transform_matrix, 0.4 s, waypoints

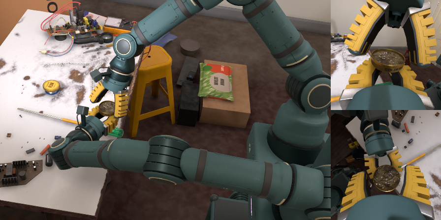R 623 -106 137, 22 39 -90, 87 -50 0, 67. L 618 -116 104, -41 -91 0, -91 41 0, 10. Camera 425 721 965, 2 -72 -70, -99 -13 10
right matrix: 0.448 0.866 0.223 0.623 0.776 -0.500 0.385 -0.106 0.445 0.001 -0.895 0.137; gripper: 0.067
left matrix: 0.002 -0.910 -0.414 0.618 -0.002 0.414 -0.910 -0.116 1.000 0.003 -0.001 0.104; gripper: 0.010

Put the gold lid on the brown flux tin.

right matrix: 0.448 0.865 0.224 0.640 0.776 -0.501 0.384 -0.154 0.445 0.001 -0.896 0.167; gripper: 0.080
left matrix: 0.003 -0.911 -0.413 0.617 -0.005 0.413 -0.911 -0.116 1.000 0.005 -0.004 0.105
